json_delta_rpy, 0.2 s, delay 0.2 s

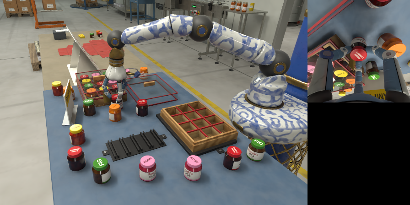R 638 -301 64, 6 -3 -100, 86 50 3, 40, tips 0 -29 147, 24 14 146, -24 14 147. Base. Camera 882 579 545, -38 -78 -49, -90 43 2

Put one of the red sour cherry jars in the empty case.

{"arm": {"position": {"x": 0.2, "y": -0.1, "z": 8.3}, "grip": 0.15, "thumb": {"thumb_x": 0.0, "thumb_y": 1.8, "thumb_z": -0.5}, "index": {"index_x": -2.6, "index_y": -1.5, "index_z": -1.6}, "middle": {"middle_x": 2.1, "middle_y": -1.9, "middle_z": -1.6}}}
